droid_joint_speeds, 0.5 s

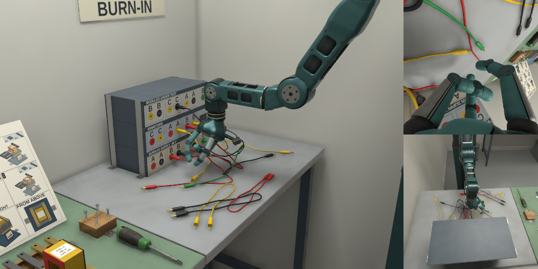R joints -3 23 68 -4 -90 -74, 539 99 916, 18 57 -80, 15 79 60, 29, tips 0 30 106, 17 10 152, -17 10 152. Torso joints 836. Base. Camera -183 1079 1441, 55 -77 -34, -82 -58 -1

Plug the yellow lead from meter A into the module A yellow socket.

[-0.03, 0.17, -0.46, -0.08, 0.18, -0.06, 0.80, 0.000, 0.000, 0.000, 0.000, 0.000, 0.000, 0.000, 0.000, 0.000, 0.000, 0.000, 0.000, 0.000]
